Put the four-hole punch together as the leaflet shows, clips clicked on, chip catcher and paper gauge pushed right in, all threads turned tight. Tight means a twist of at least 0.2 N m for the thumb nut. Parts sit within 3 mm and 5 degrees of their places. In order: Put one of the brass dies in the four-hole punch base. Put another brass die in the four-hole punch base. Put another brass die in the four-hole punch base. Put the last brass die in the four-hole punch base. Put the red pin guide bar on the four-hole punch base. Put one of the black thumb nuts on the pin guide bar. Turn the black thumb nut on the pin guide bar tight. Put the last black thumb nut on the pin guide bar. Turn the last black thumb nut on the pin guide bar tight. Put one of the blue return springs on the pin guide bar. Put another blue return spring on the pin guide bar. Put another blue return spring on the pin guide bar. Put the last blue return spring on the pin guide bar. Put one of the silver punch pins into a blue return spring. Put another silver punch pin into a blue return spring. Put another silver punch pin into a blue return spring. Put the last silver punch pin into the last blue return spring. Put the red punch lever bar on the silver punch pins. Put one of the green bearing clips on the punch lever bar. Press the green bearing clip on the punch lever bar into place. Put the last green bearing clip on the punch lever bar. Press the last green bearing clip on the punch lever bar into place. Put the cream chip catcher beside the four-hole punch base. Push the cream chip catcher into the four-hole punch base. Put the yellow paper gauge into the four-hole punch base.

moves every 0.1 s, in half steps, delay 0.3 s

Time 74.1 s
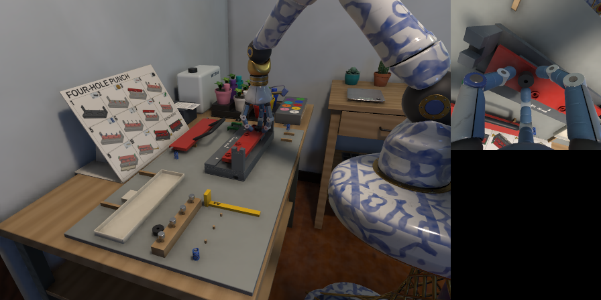C527 R524590479501600500475500403036t500474647i523513647m478513646e555478422

R500500500500474500500
hold
hold
Rt500503500i498499500m502499500
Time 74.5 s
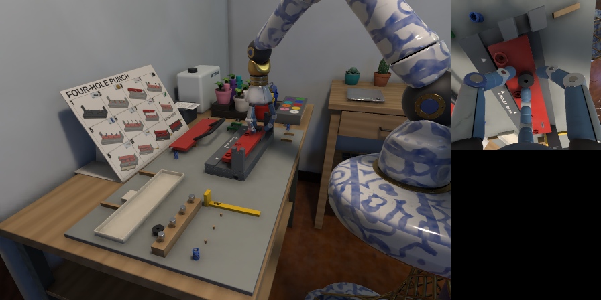C527 R523590479500600500535500406036t500474647i523513647m478513646e560477426

Rt500505500i496498500m504498500
Rt500505500
Rt500505500i496498500m504498500
Rt500505500i496498500m504498500
Rt500505500i496498500m504498500
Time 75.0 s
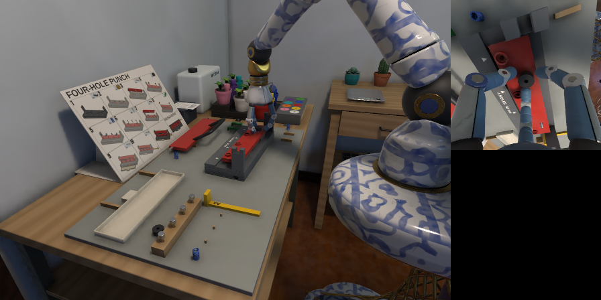C527 R523590479500600500535500406031t500477647i521512647m480512646e561477426

Rt500499500i496497500m504498500
Ri500499500m504497500
Rt500506497i494496497m505497497
Rt500512495i488493493m511494493
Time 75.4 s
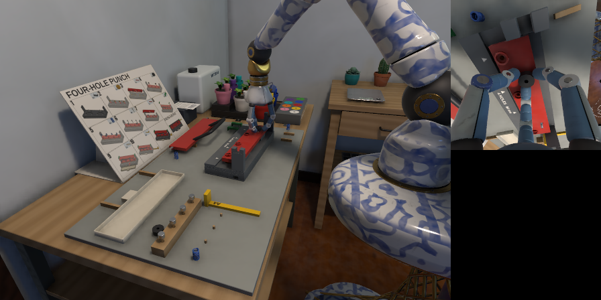C527 R523590479500600500535500406023t500481647i517510647m483510647e561477426

R500500500500506500500m511494493
R500498500500544500500t500510496i488494494
R501498498500584500500
R501498498501604498500t500510496i487494494m511493494
R501498498501606498500t500512495i486494493m513492493
